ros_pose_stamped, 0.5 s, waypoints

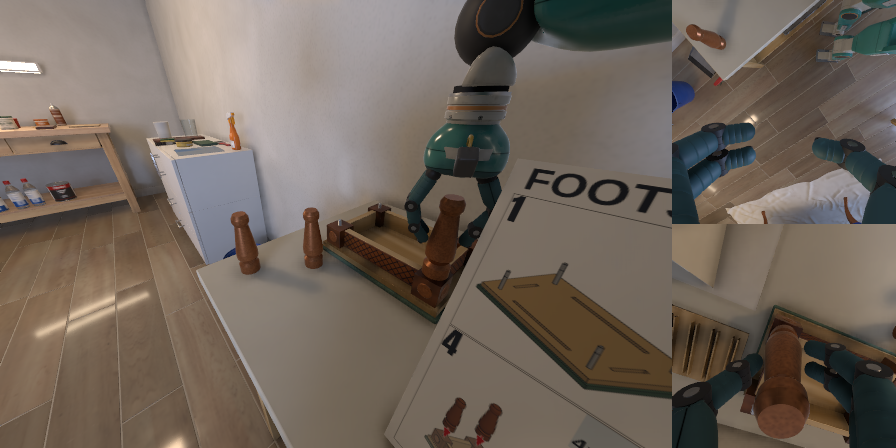R 483 -157 903, 0 -1 -100, 39 92 -1, 40, tips 0 -29 146, 12 27 147, -12 28 147. L 362 302 1105, 0 0 -100, -100 -4 0, 48, tips 0 33 130, 12 -32 131, -12 -32 130. Base. Head 0 28. Camera 199 0 1068, 88 0 -47, 0 -100 0
right_pose: {position: {x: 0.4825, y: -0.1573, z: 0.9028}, orientation: {x: 0.201, y: 0.979, z: -0.005, w: 0.002}}
right_gripper: {position: 0.0397}
right_thumb: {thumb_x: 0.0000, thumb_y: -0.0293, thumb_z: 0.1458}
right_index: {index_x: 0.0115, index_y: 0.0274, index_z: 0.1471}
right_middle: {middle_x: -0.0115, middle_y: 0.0277, middle_z: 0.1467}
left_pose: {position: {x: 0.3618, y: 0.3019, z: 1.1046}, orientation: {x: -0.722, y: 0.692, z: 0.000, w: 0.002}}
left_gripper: {position: 0.0482}
left_thumb: {thumb_x: 0.0000, thumb_y: 0.0331, thumb_z: 0.1298}
left_index: {index_x: 0.0115, index_y: -0.0324, index_z: 0.1311}
left_middle: {middle_x: -0.0115, middle_y: -0.0321, middle_z: 0.1304}
base: {forward: 0.0000, left: 0.0000, turn_left: 0.000}
head: {pan: 0.001, tilt: 0.489}

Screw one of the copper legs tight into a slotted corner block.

right_pose: {position: {x: 0.4822, y: -0.1574, z: 0.9029}, orientation: {x: 0.178, y: 0.984, z: -0.005, w: 0.001}}
right_gripper: {position: 0.0279}
right_thumb: {thumb_x: 0.0000, thumb_y: -0.0228, thumb_z: 0.1459}
right_index: {index_x: 0.0115, index_y: 0.0209, index_z: 0.1471}
right_middle: {middle_x: -0.0115, middle_y: 0.0232, middle_z: 0.1467}
left_pose: {position: {x: 0.3616, y: 0.3019, z: 1.1049}, orientation: {x: -0.722, y: 0.692, z: 0.000, w: 0.002}}
left_thumb: {thumb_x: 0.0000, thumb_y: 0.0333, thumb_z: 0.1297}
left_index: {index_x: 0.0115, index_y: -0.0326, index_z: 0.1311}
left_middle: {middle_x: -0.0115, middle_y: -0.0326, middle_z: 0.1312}
base: {forward: -0.0001, left: 0.0002, turn_left: 0.000}
